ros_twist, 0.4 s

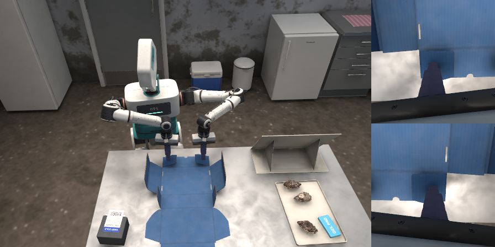R 375 45 37, 10 -2 -99, -28 -96 -1, 0. L 410 251 37, 11 -2 -99, -4 -100 1, 0. Base. Camera 1539 -30 1333, -74 12 -66, 17 98 -2

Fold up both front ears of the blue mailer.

right_twist: {linear: {x: 0.075, y: 0.014, z: 0.138}, angular: {x: 0.13, y: 0.09, z: -0.59}}
right_gripper: {position: 0.031}
left_twist: {linear: {x: -0.025, y: -0.030, z: 0.124}, angular: {x: 0.01, y: 0.01, z: -0.02}}
left_gripper: {position: 0.000}
cmd_vel: {linear: {x: 0.000, y: 0.000}, angular: {z: 0.000}}
